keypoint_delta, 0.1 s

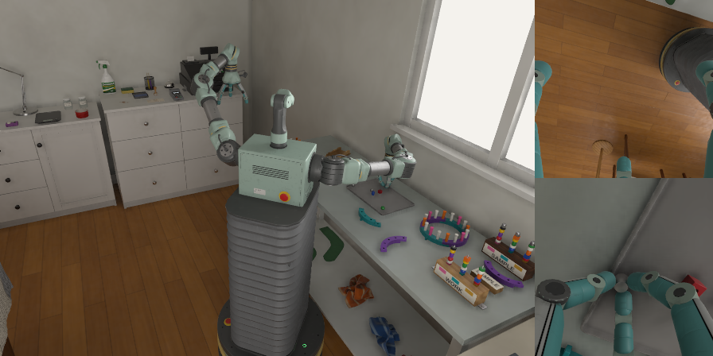R 639 1021 1778, 1 100 0, -91 1 -41, 13, tips 0 -18 146, 12 6 147, -11 6 148. L -174 646 1998, 0 100 0, 94 0 -34, 142, tips 0 82 147, 71 -41 147, -71 -41 147. Base. Camera 1044, 1 49 87, 100 -2 0

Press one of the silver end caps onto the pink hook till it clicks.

R500502500488500494512499505t500503499i495498497m506497497 L500500500501500500501500500 B500500500
